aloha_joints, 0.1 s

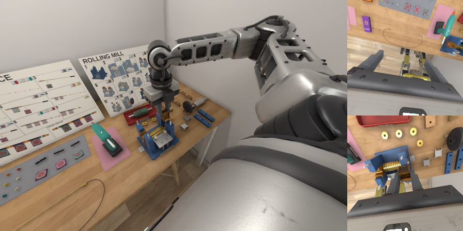R joints 104 60 -104 120 -85 84 60, 376 -233 144, 0 0 -100, 0 -100 0, 27. L joints 136 51 -102 111 -54 103 -119, 342 207 351, 0 0 -100, 0 -100 0, 110. Torso joints 389. Base. Head -40 46. Camera 102 -52 463, 53 -45 -72, -64 -77 0
[2.382, 0.893, -1.782, 1.937, -0.946, 1.791, -2.080, 1.00, 1.819, 1.044, -1.823, 2.102, -1.484, 1.475, 1.042, 0.24, 0.389, 0.000, 0.000, 0.000, -0.699, 0.804]

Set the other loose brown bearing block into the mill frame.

[2.382, 0.894, -1.781, 1.938, -0.946, 1.791, -2.080, 1.00, 1.812, 1.044, -1.826, 2.102, -1.492, 1.468, 1.044, 0.00, 0.389, 0.000, 0.000, 0.000, -0.698, 0.804]
